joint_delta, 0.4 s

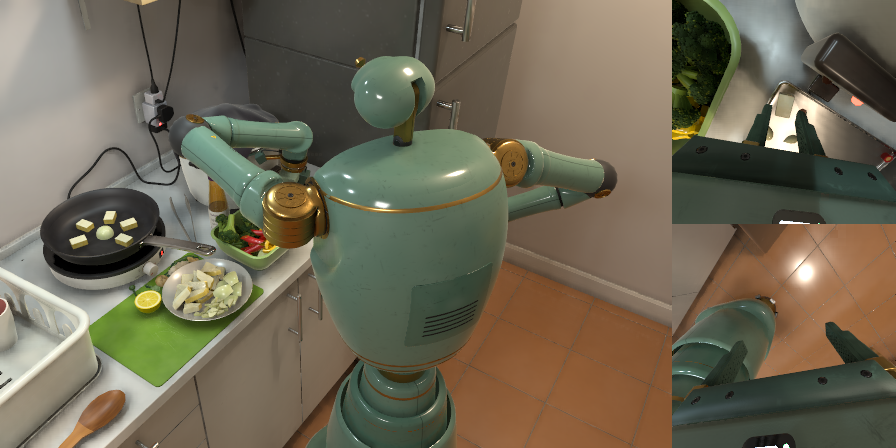R joints -17 74 -36 136 50 -77 84, 182 -321 711, 0 0 -100, 0 -100 0, 110. L joints 110 26 -112 111 115 -91 161, 449 113 910, 8 11 -99, 77 -64 -1, 34. Torso joints 288. Base. Camera -798 551 1869, 71 -33 -61, -41 -91 1

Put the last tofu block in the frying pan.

L469499490487460517492500 B500500500
